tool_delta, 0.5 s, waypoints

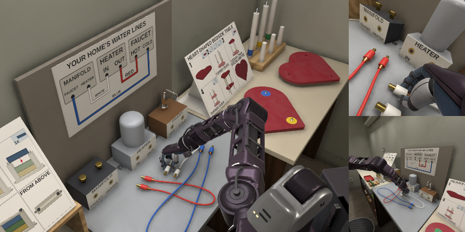R -19 1043 916, -12 97 -23, -90 -1 44, 12, tips 13 27 104, 20 51 105, 5 51 104, -8 34 53, -18 33 48. Base. Camera 1056, 0 65 76, 100 0 0

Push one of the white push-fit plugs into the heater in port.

R500501500500500500488t501516495i499490497m500495498r500500496l501500497 B500500500
